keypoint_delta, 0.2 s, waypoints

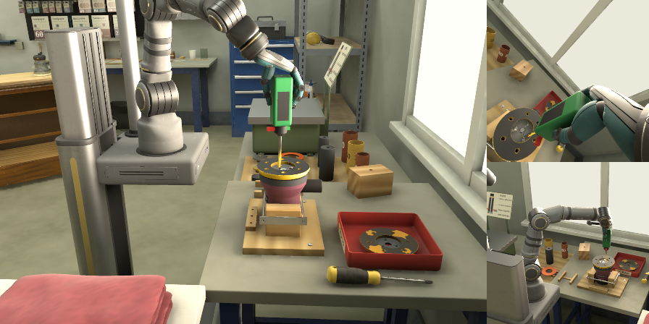R 81 196 933, 5 100 1, 100 -5 -5, 37, tips 11 13 104, 19 61 104, 4 64 106. Base. Camera 521, -1 34 94, 100 2 0

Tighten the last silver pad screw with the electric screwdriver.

R503502498514499494482501514t516530491i499487497m499485495 B501500500
